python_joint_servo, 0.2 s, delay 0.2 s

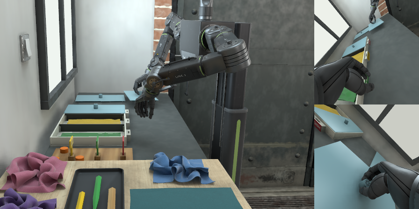R joints 28 108 -91 133 -25 -30 116, 267 -409 63, 3 1 -100, 100 -8 3, 14, tips 13 25 104, 20 52 105, 5 53 105, -9 36 47, -19 35 43. L joints 68 78 -92 120 103 -43 -42, 376 233 112, -8 -3 -100, -32 95 0, 18, tips 13 -24 104, 17 -55 105, 4 -55 105, -11 -55 102, -23 -56 92. Torso joints 762. Base. Camera 705 1534 501, -26 -93 -25, -96 26 3
right.servo_j([0.487, 1.891, -1.590, 2.326, -0.430, -0.520, 2.022])
right.gripper.move(0.014)
right.move_thumb(0.013, 0.025, 0.104)
right.move_index(0.020, 0.052, 0.105)
right.move_middle(0.005, 0.053, 0.105)
right.move_ring(-0.009, 0.036, 0.047)
right.move_little(-0.019, 0.035, 0.043)
left.servo_j([1.186, 1.366, -1.613, 2.089, 1.795, -0.749, -0.730])
left.gripper.move(0.018)
left.move_thumb(0.013, -0.024, 0.104)
left.move_index(0.017, -0.055, 0.105)
left.move_middle(0.004, -0.055, 0.105)
left.move_ring(-0.011, -0.055, 0.102)
left.move_little(-0.023, -0.056, 0.092)
torso.move(0.762)
base.move(0.000, 0.000, 0.000)

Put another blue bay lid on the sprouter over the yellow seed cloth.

right.servo_j([0.404, 1.842, -1.369, 2.353, -0.194, -0.489, 1.762])
right.gripper.move(0.000)
right.move_thumb(0.014, 0.037, 0.100)
right.move_index(0.019, 0.046, 0.103)
right.move_middle(0.005, 0.046, 0.102)
right.move_little(-0.018, 0.035, 0.043)
left.servo_j([1.186, 1.367, -1.613, 2.090, 1.795, -0.749, -0.731])
left.move_middle(0.004, -0.055, 0.106)
left.move_ring(-0.011, -0.054, 0.102)
left.move_little(-0.023, -0.056, 0.091)
